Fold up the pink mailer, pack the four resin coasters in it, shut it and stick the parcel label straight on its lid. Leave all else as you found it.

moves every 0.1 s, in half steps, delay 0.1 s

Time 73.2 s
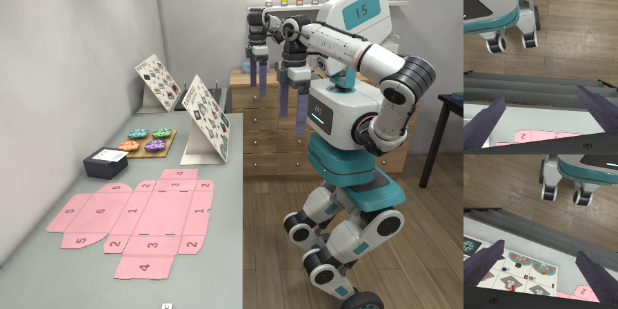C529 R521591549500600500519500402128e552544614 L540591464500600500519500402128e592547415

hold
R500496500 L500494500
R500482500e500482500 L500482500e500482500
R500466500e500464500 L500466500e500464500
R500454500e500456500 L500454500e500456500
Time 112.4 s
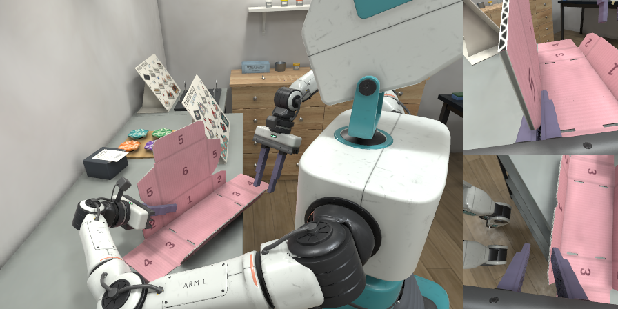C529 R520633438473592473422496563038e598550497 L450644436556547569578500437002e456609329

R525574519495500498531e526578521
R502558526e510548511
R486536534e501528506
R474516538503500501500e494522505
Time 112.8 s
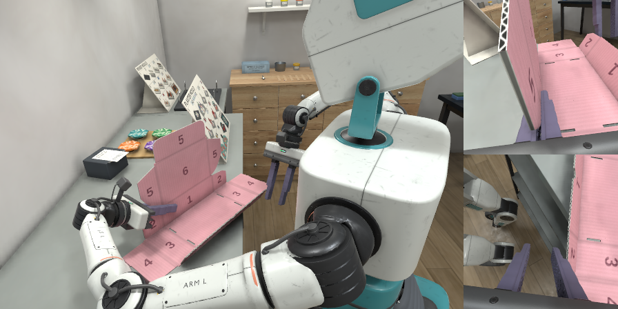C529 R526647443475591468422501563038e606568503 L450644436556547568578500437002e456609329

R468504538
R460500536
R454500525
R451500513
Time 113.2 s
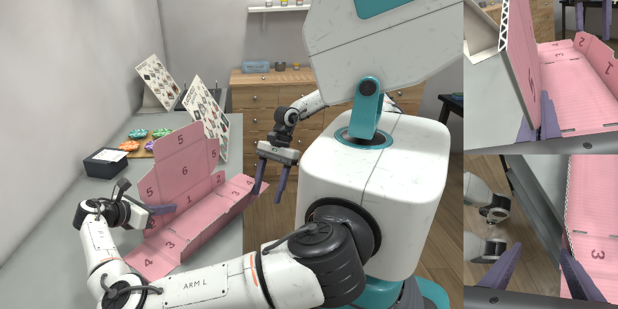C529 R520649451475591468422500563069e603570504 L449644437555547569578500438002e456609329

R451500504500502500487
R452500493
R453500481
R458500470
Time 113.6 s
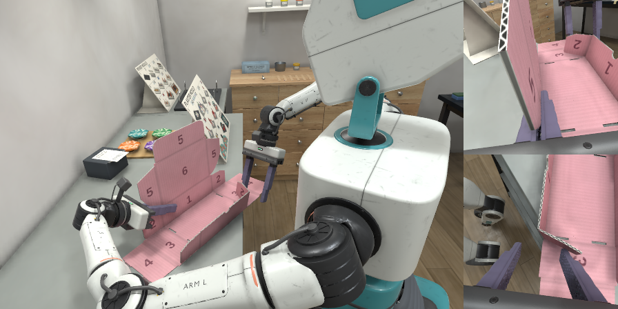C529 R509649452475591468422501563069e592569504 L449644437555547569578500438002e456609329

R463500462e448484490
R470498457499500503476
R473498455499500503460
R485500470499500503465
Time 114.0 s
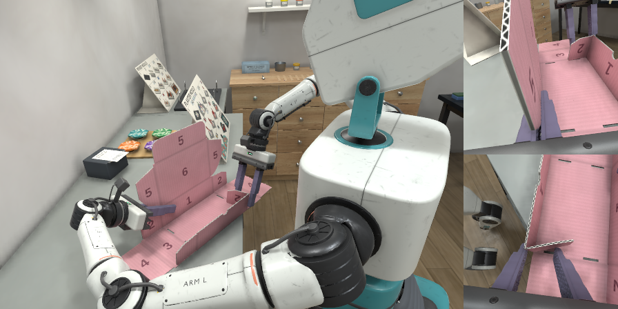C529 R502649445475592469422500563035e581566502 L449644436557547568577500436002e456609330

R492498488499502503500
hold
hold
hold
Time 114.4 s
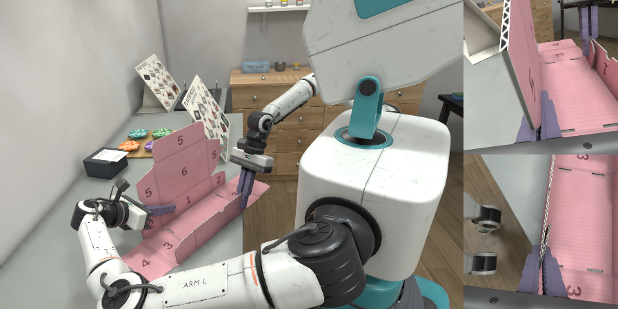C529 R500650441475592469423500564006e578565501 L449644436556547568577500437002e456609329

R496498497499498503539
hold
hold
hold
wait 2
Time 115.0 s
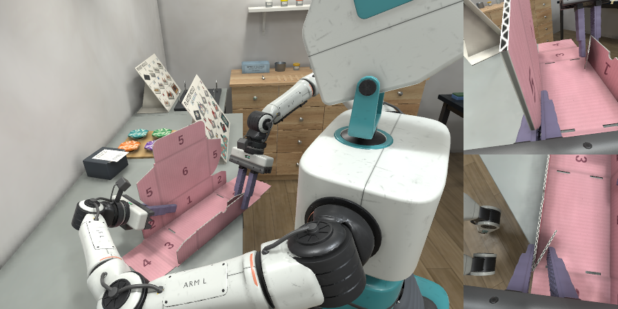C529 R500649441474592469423500564034e578565501 L450644436556547568577500437002e456609330

hold
hold
hold
hold
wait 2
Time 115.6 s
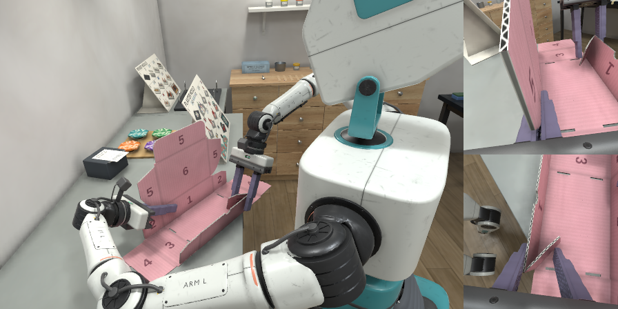C529 R500649441474591469423500563045e578565501 L450644436556547568578500437002e456609329

hold
hold
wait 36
R504478507495498503500
R513436516488498508500
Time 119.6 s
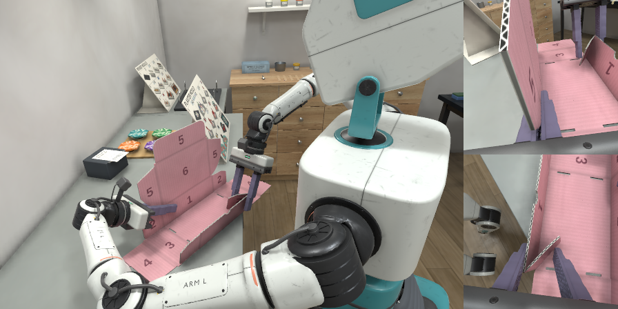C529 R500649441474591469423500563045e578565501 L450644436556547568578500437002e456609329

R516412532484500513493
R515416548483500515500
R508440570481500516500
R499472588480500514500e567534505
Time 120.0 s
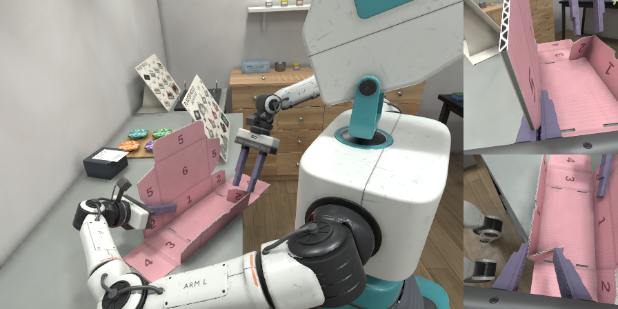C529 R503634448467585459422499563041e594568503 L450644436555547569578500437002e456609329

R491492598482500513500e541530502
R481498601484500513500
R464500594486500512500
R443504582490500507500
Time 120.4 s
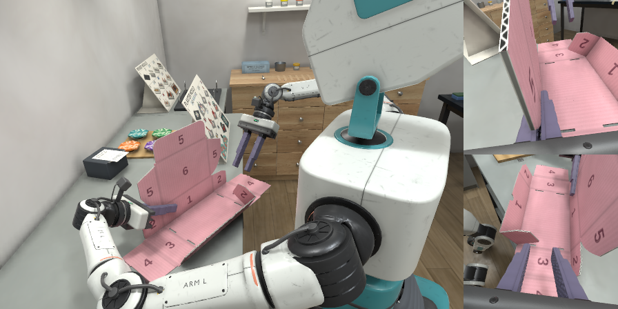C529 R501629468458575448422500563038e604574504 L450644436556547568578500437002e456609329

R427506572496500504500
R418506568497500504500
R424518554497500504500e416512493
R440544528e433518491
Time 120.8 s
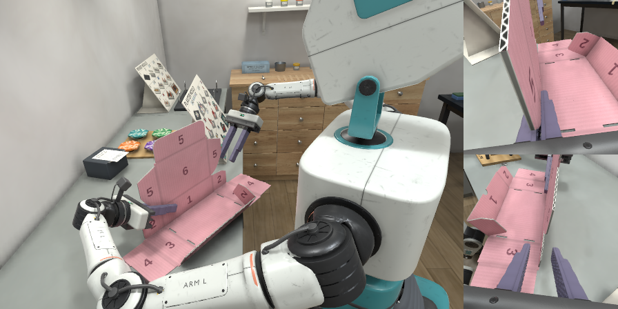C529 R486630485455569443422501563038e589578505 L450644436556547568578500437002e456609329

R457566504501502502525e452524493
R471576487
R491562473499502503500
R515532459494500505500
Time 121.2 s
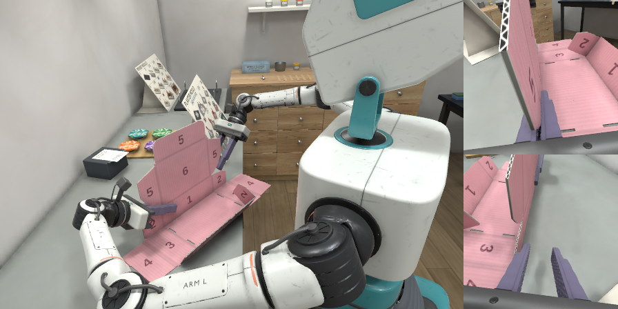C529 R476643487454568443422500563038e578583503 L450644436556547568578500437002e456609329

R522508451491502509500
R513500446487502511500
R497500441484500513500
R483500444482498513487
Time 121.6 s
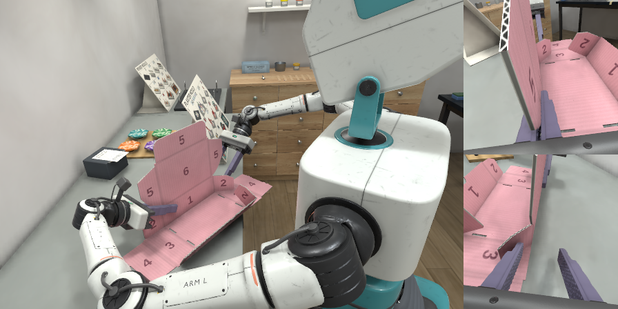C529 R479647477450561439423500564063e585587504 L450644436557547568577500436002e456609330

R471500447484498513469
R461500453487500511500
R465500466492500506500
hold
